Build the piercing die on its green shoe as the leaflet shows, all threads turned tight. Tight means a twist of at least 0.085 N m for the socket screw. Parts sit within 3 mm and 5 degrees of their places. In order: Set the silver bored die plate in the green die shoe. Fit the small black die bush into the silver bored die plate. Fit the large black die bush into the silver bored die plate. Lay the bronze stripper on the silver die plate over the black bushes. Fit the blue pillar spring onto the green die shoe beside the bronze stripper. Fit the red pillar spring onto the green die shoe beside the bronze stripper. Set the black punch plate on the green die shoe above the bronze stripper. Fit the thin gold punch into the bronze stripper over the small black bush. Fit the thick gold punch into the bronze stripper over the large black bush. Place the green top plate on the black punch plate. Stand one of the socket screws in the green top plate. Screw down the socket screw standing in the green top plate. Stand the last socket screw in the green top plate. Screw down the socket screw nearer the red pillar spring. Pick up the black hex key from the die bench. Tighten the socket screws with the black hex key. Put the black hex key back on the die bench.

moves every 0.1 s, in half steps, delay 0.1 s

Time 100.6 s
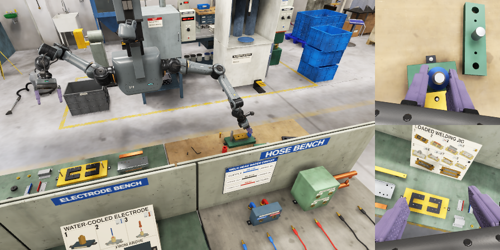C539 R309666502516581443423474441094e282632613 L622792580557582500500500400030e555687632

L500508500
L500502500
hold
hold
L500502500500500500510
L500502500500500500508
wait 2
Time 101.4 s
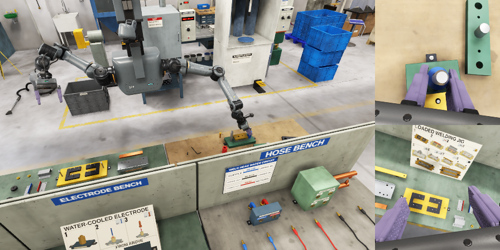C539 R309666502516581443423474441094e282632613 L622794580557582500500500400030e555688632

hold
hold
L500496500
L500484500
L500466500
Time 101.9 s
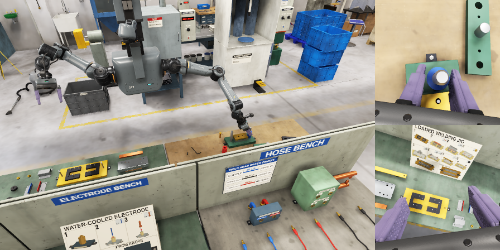C539 R309666502516581443423474441094e282632613 L622794580557582500500500400038e555687632

L502440498
L499422496500502500500
L482422486500506500500
L461434473500510502521
L439458456502516502500
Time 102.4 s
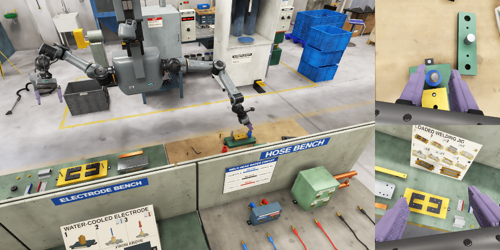C539 R309666502516581443423474441094e282632613 L619776578557582498497499400038e556674638

L422480444502518502500
L415494439500520502500
L415498439500520502500
L415500439502520502500
L415502437500520502500
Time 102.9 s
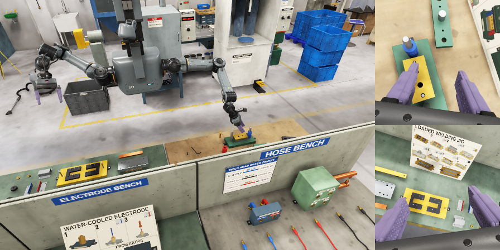C539 R309666502516581443423474441094e282632613 L598772563555583488479500402059e556676636

L415508439500520502500
L417516441502520502500e498536468
L419530441502520502500
L424542444500520502500
L440560460500518502500
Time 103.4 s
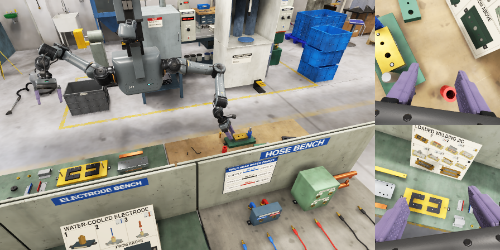C539 R309666502516581443423474441094e282632613 L575776546550584479460500408059e555687628

L461568475500516502500
L481558488500512502500
L495542495500508500500
L500522500
hold
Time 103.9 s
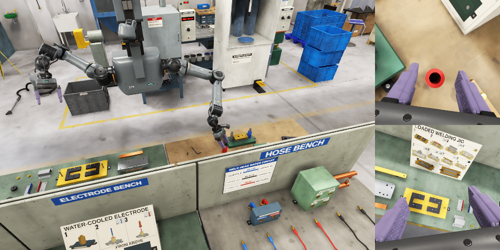C539 R309666502516581443423474441094e282632613 L568791541546585474450500413059e554694625

hold
hold
L502512498
L504526499
L502534500
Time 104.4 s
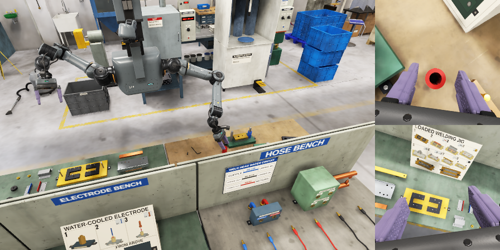C539 R309666502516581443423474441094e282632613 L568794541546584473450500413059e553695625

L500536502
L500530502
L500520500
L500510500
hold
